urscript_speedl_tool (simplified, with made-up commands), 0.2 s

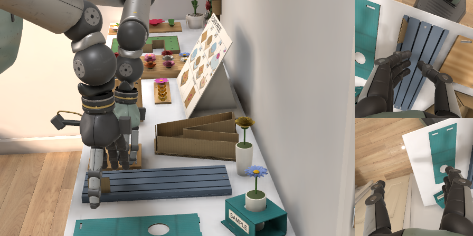R -155 546 1003, 0 100 0, 15 0 99, 126, tips 0 -75 145, 23 74 147, 0 74 147, -23 74 147. L -166 679 1369, -13 98 -15, -29 11 95, 13, tips 0 16 145, 23 -14 146, 0 -15 147, -23 -14 147. Camera 771, -1 39 92, 100 3 0

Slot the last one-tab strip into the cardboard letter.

right: speedl(in_tool([0.000, 0.000, 0.000, 0.00, 0.00, 0.00]), a=5)
right: rq_move(0)
right: set_thumb([0.000, 0.000, 0.000])
right: set_index([0.000, 0.000, 0.000])
right: set_middle([0.000, 0.000, 0.000])
right: set_ring([0.000, 0.000, 0.000])
left: speedl(in_tool([0.174, -0.102, 0.047, -0.08, 0.12, 0.56]), a=5)
left: rq_move(228)
left: set_thumb([0.000, 0.000, 0.000])
left: set_index([0.000, 0.000, 0.000])
left: set_middle([0.000, 0.000, 0.000])
left: set_ring([0.000, 0.000, 0.000])
